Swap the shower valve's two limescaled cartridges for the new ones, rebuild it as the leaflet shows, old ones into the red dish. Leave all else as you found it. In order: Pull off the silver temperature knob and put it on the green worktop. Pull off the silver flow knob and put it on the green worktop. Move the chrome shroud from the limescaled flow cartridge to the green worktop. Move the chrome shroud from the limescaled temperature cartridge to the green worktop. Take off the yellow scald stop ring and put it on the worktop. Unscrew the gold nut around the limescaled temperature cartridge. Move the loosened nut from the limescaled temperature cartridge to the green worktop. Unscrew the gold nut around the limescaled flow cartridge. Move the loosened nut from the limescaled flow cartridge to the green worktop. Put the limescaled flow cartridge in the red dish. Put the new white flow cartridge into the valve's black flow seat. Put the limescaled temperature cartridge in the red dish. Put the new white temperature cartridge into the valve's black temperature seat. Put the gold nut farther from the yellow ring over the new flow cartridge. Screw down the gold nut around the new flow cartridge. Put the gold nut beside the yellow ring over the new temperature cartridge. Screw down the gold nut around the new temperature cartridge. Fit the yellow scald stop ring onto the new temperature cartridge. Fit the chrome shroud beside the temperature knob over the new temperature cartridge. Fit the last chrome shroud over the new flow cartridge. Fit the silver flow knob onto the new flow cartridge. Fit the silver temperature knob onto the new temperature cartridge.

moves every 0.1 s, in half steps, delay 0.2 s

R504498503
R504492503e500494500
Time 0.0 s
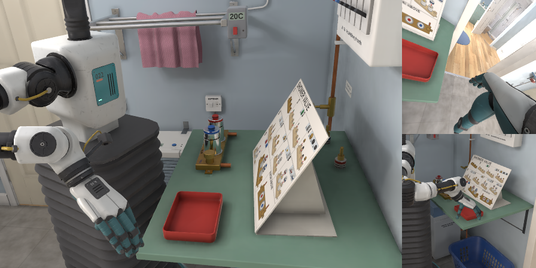C525 R446624393500600500584500445096t515488623i521606624m504606625r487607622l472604602e350558390

R504482503e496494502
R504466503e493494503
R502454504e492486506
R502444504e492476506
R502446504e494478505
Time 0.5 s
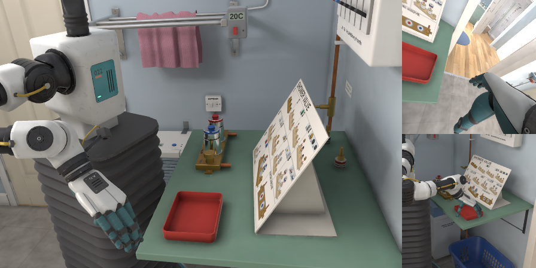C525 R446619393500600500584500445096t515488623i521606624m504606625r487607622l472604602e349557390

R504456503e494486505
R505460502e495486507
R504460500e496482506
R504458503e496478506
R504458503e496474506
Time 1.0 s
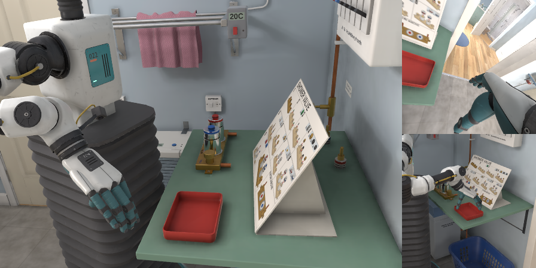C525 R446607393500600500584500445096t515488623i521606624m504606625r487607622l472604602e348554391

R504454503e498470505
R504454503e497466504
R504458503e497464504
R504458503e497464504
R504460503e497464504
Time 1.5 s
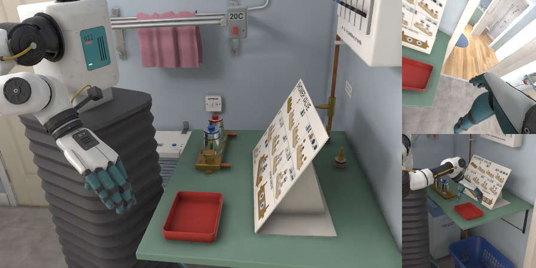C525 R446596393500600500584500445096t515488623i521606624m504606625r487607622l472604602e348549393

R504468503e497466504
R504482503
hold
hold
hold
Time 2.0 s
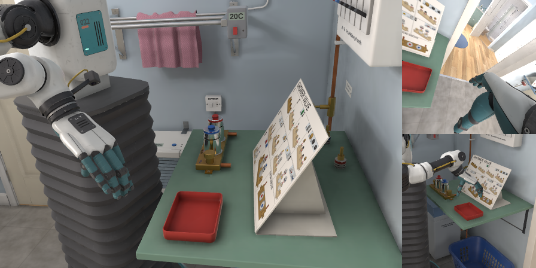C525 R446589393500600500584500445096t515488623i521606624m504606625r487607622l472604602e347542394

hold
hold
B500500501
B498502506
B494504514
B490506524
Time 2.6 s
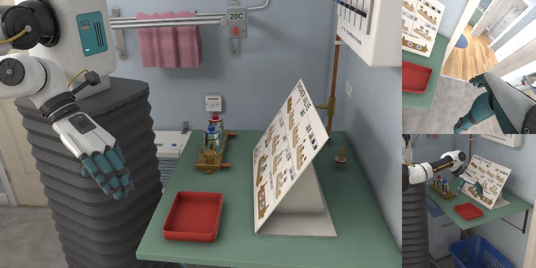C525 R447589393500600500584500445096t515488623i521606624m504606625r487607622l472604602e348543394

B487509533
B484511542
B480513550
B477515558
B475516564
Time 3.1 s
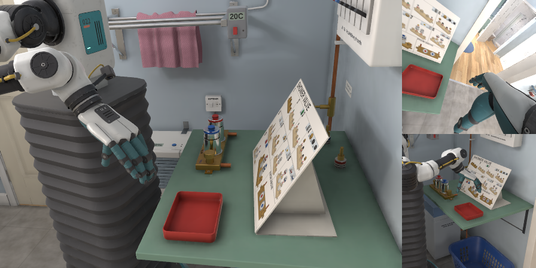C525 R457589406500600500590500456096t515488623i521606624m504606625r487607622l472604602e357543394

B472518570
B470519573
B469519578
B469519580
B468520579
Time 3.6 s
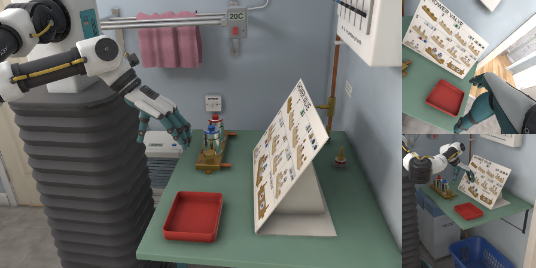C525 R472589438500600500598500481096t515488623i521606624m504606625r487607622l472604602e377543400

B468520579
B469519578
B470519575
B471518571
B474516566
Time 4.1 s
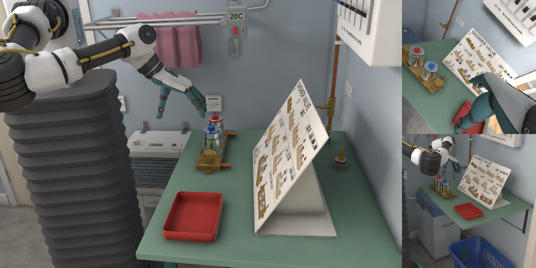C525 R479589478500600500599500511096t515488623i521606624m504606625r487607622l472604602e400542413

R501498502 B476515561
B479514553
B482512546
B486510538
B489508528
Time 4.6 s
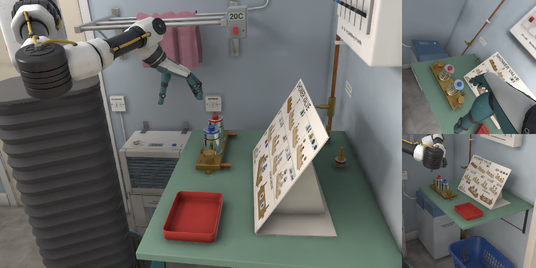C525 R476589508500600500594500534096t515488623i521606624m504606625r487607622l472604602e415542429

B493505518
B497502509
hold
hold
hold
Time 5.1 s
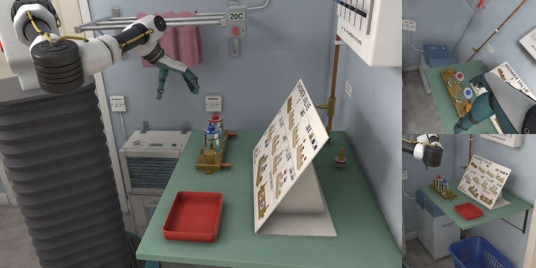C525 R473589519500600500591500541096t515488623i521606624m504606625r487607622l472604602e419542435

hold
hold
hold
hold
hold
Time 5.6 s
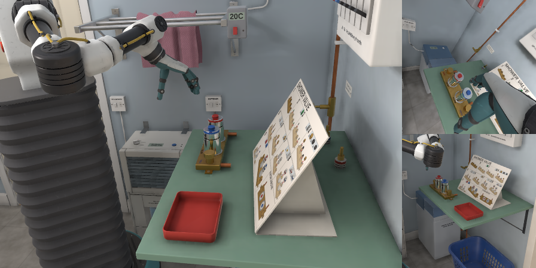C525 R473589519500600500591500541096t515488623i521606624m504606625r487607622l472604602e420542436

hold
Rr500497501
Ri501500500m501500500r500476499l501488505
Ri502500500m502500500r501442481l505457504
Ri502500500r502441455l507438480
Rr503464451l505451456
Rr501490468l503479459
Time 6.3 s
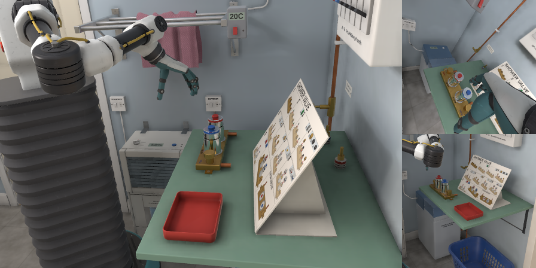C525 R473589518500600500591500541096t515488623i522605624m505606625r487576619l474587608e419542436

Rr501499489l501498479
Rl500501492
Rr500500498
R499498507501500502500r500500498l500501497
R496498511505502502500r500500496
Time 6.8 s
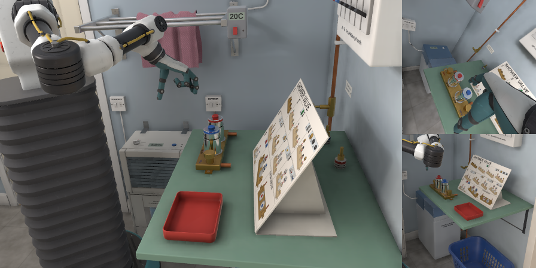C525 R473589518500600500591500541096t515488623i523606624m506606625r490540570l479538564e419542436

R494498514509506505500r500500498
R491498518512508507500
R488498526519510511500
R487498528523514515500
R484496532527516518500
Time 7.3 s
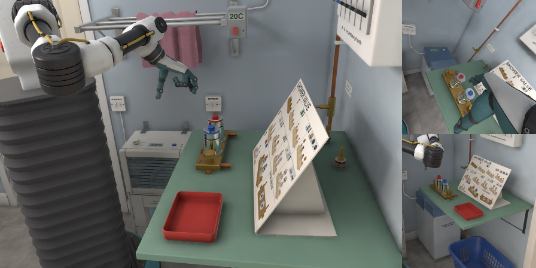C525 R472589521497600506593501538096t515488623i523606624m506606625r490540567l479539560e419543436

R483494537530520521500
R480490541534522524500
R479488544538526528500
R482484545543528533500
R482480546544532536500
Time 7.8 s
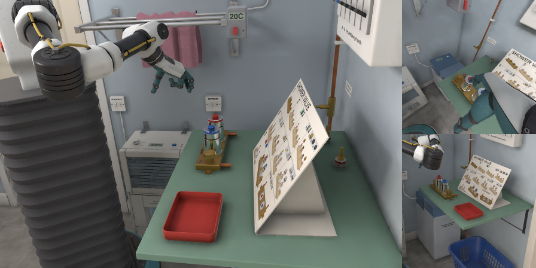C525 R468588529484594532597508524096t515488623i523606624m506606625r490540567l479539560e419545436

R485474547546536540500
R489470545549538545500
R492466544551540551500
R499462538553542554500
R503458534553544559500
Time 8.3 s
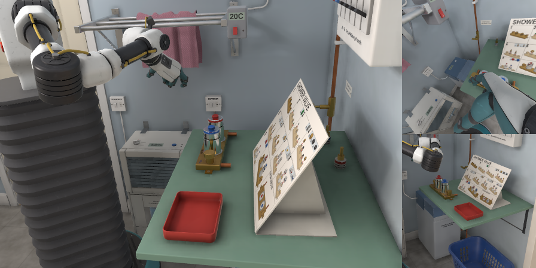C525 R463582541473565571594535504096t515488623i523606624m506606625r490540567l479539560e417548436

R511458528555546562500
R520458523555548567500
R528460516556548570500
R533462508556548573500
R539468499557550577500
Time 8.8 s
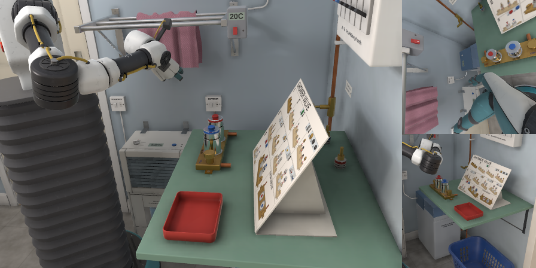C525 R465570549487512598564577499096t515488623i523606624m506606625r490540567l479539560e415551436

R544474490558550578500
R549480483559548580500
R550488476560546582500
R554498469561548584500
R553510463560548582500
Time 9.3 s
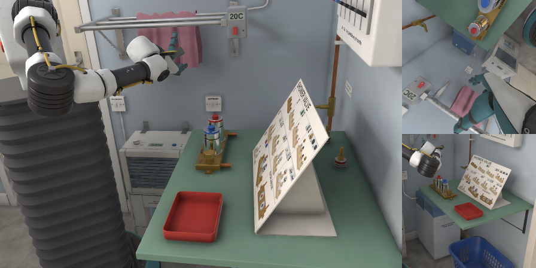C525 R478561547537470588508595530096t515488623i523606624m506606625r490540567l479539560e411555436

R551518459560546582500
R547526455561544579500
R543532452560546578500
R540540449561546575500
R535544449560544573500
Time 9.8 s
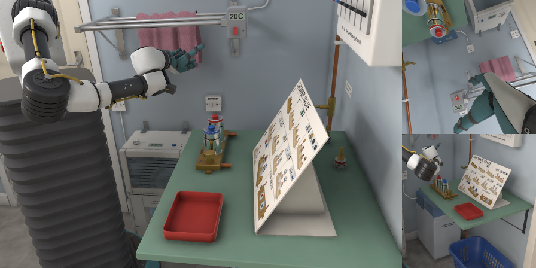C525 R493565534587480545472555579096t515488623i523606624m506606625r490540567l479539560e407559436

R529550450560544569500
R524552453558544565500
R518554454556544560500
R513554454553544559500e485508501
R510554457550542553500e485504501
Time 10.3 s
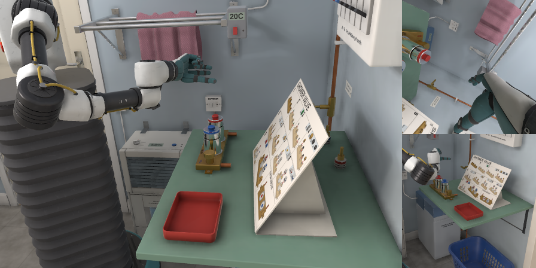C525 R501579519596526509493492599096t515488623i523606624m506606625r490540567l479539560e402562436

R507552459548540548500e487506500
R502550463545538543500e485510501
R499546465542536540500
R498546468538536537500
R497540470534532533500
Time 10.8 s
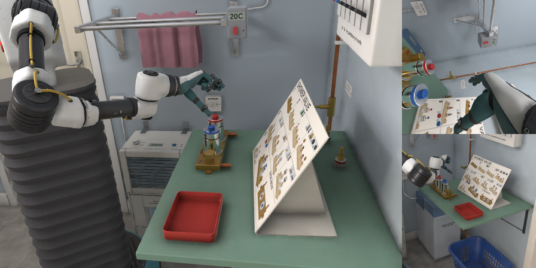C525 R503594506576565499539456581096t515488623i523606624m506606625r490540567l479539560e398564436

R495536476529528528500
R494530478525526524500
R494526483520524519500
R496520487517520516500
R496516491513514514500
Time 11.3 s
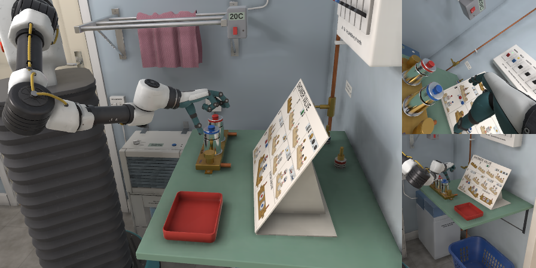C525 R501606498555583503570451552096t515488623i523606624m506606625r490540567l479539560e395565436

R497512493509510509500
R498506496504506505500
R500502500
hold
hold
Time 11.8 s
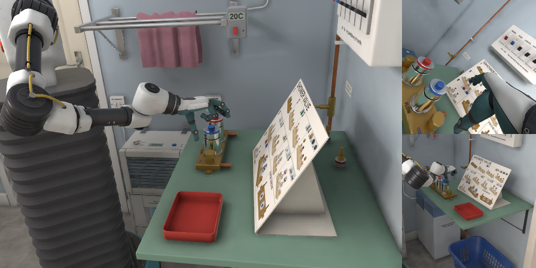C525 R499610495547588507581454537096t515488623i523606624m506606625r490540567l479539560e394566436

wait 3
R501496506
hold
R501496506
hold
hold
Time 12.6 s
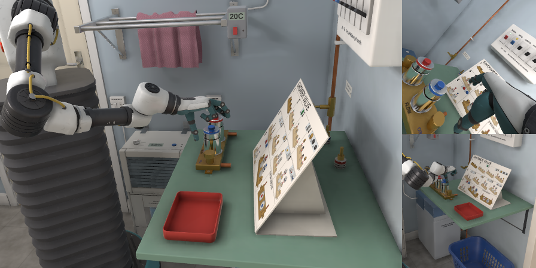C525 R499610496547588507581454537096t515488623i523606624m506606625r490540567l479539560e394566436

R503496510502504504500t500502501i500497501m500498500
R502492519503506507500t500512501i500485501m500488500
R501488533504506513500t500511501
R499486547503508521500t500511501m500488500
R502488564503506525500t500506501i500501500m500497500r500501499
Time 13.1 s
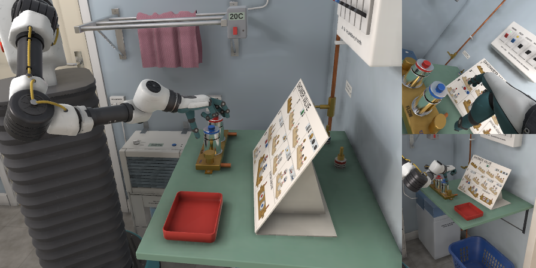C525 R499609498544589507583456534087t515495624i523595626m506599625r490540567l479539560e393570439

R506490577502502528500t500519500i500494500m500492499r500500497l500500498
R515496591499496530500t500504500i500497500m500498500r500500499l500500499
R522502600492492530500t500511500i500491500m500493500r500500498l500500498
R526506612487488533500t500492499i501503500m501502500r500500501l500500501
R525506615485486534500
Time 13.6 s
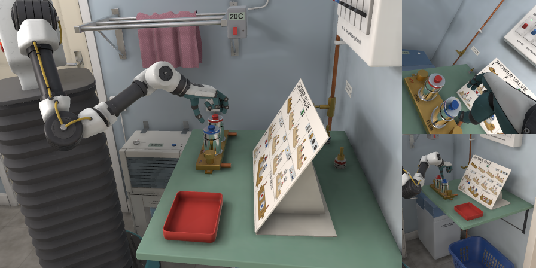C525 R501608515523597508592476532063t515510625i523587626m506589625r490540565l478539558e399593464

R517514590489490528500m500503500
R508524554493494517500
R501520520
R497506504499500503500
hold
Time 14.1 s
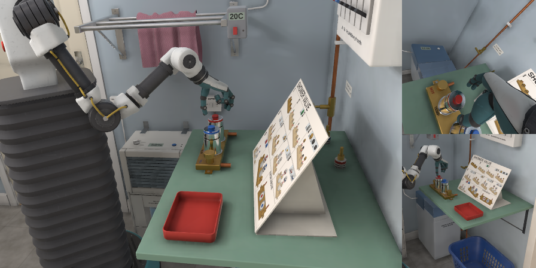C525 R505613536500600500591500541071t515504624i524590626m506590625r490540566l478539559e414599506

hold
R497498504
hold
hold
hold
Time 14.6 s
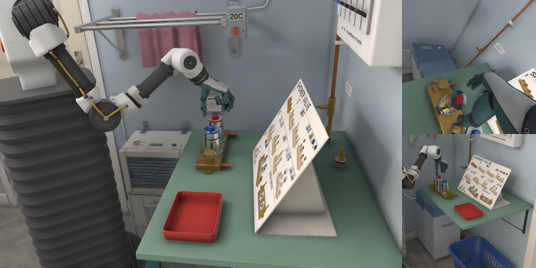C525 R505614536499600500591500540071t515504624i524590626m506590625r490540566l478539559e414599507

hold
hold
R497496499
R496496500
R496496500
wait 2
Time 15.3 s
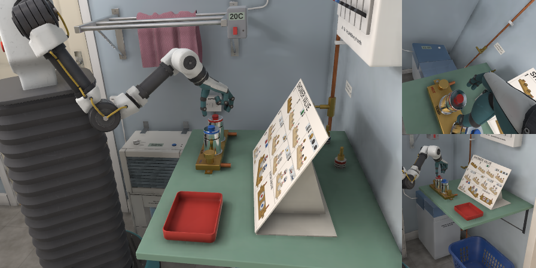C525 R504613536500600500591500540071t515504624i524590626m506590625r490540566l478539559e414599507

R494496512
R492498520499500498500
R491498518
hold
R497496504
hold
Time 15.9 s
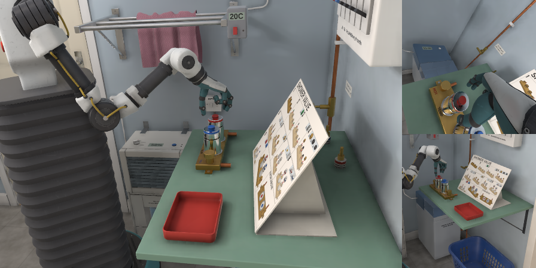C525 R503614538500600500592500540071t515504624i524590626m506590625r490540566l478539559e413600510

hold
R498510501t500507500i500496500m500495500
R499524503
R497536504t500506500i500496500m500495500
R497538504t500505500i500495500m500495500
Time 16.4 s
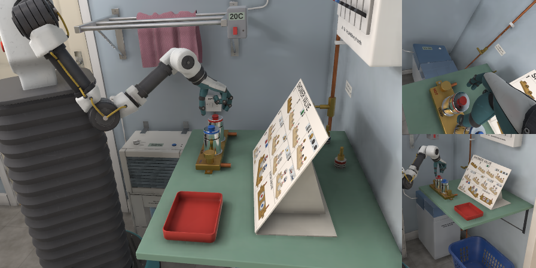C525 R503614539500600500591500540069t515505624i524589626m506589625r490540566l478539559e413600510

R498534501t500504500m500495500
R498522501t500504500i500495500m500495500
R498510501t500504500i500495500m500495500
Rt500504500i500495500m500495500
R498498501500498500500t500504500i500495500m500495500
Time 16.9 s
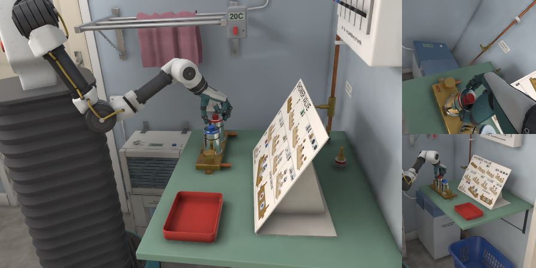C525 R503623539500600500591500540053t515514624i524582626m506581625r490540566l478539559e409601510

Rt500499500i500495500m501500500
Rt500504500i499498500m500498500
R498496501t501514498i499494499m500494498r500501498l501500498
R496486502500502500500t501523496i499490498m500490497r500500497
R498474501t501523495i499489498m500489497r500500497l501500497
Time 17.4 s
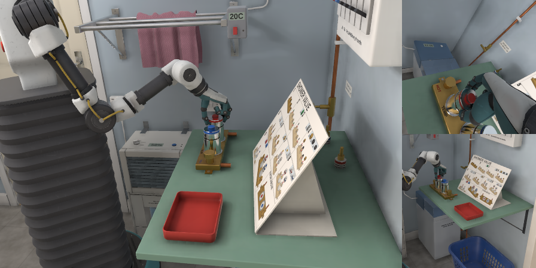C525 R504624539500600500591500541047t515515624i524577626m506577625r490540566l478539559e409601509

R503460501t501523495i499487498m500487497r500500497
R508456498r500500497l501500498
R535466490r500500497l500500498
R559484480t502523495i498488498r500500497l500500498
R572504474
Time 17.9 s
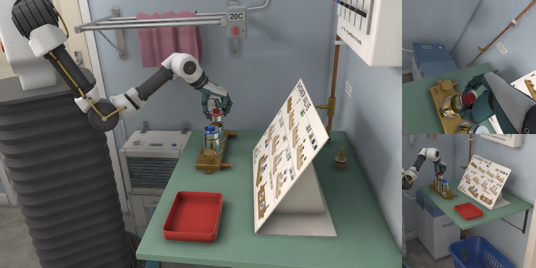C525 R505617539500600500591500540044t515517624i525576625m506576625r490540561l479539555e412600510

R568522476r500501497l500501498
R554538483
R539552488499498498500
R522566494499490498500r499501499l500501499
R509576496499484498500
